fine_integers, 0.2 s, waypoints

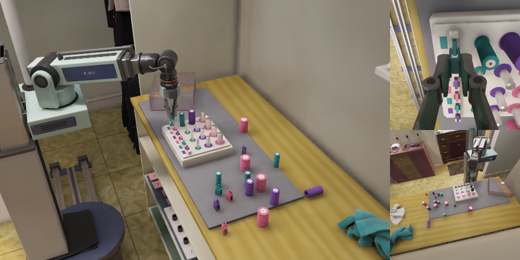R 465 -239 989, 0 0 -100, 100 1 0, 13. Base. Camera 71 -1564 1854, 29 77 -57, 93 -37 -3
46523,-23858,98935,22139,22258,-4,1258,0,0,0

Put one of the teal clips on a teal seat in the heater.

46525,-23859,97391,22135,22264,-6,795,-1,-15,0
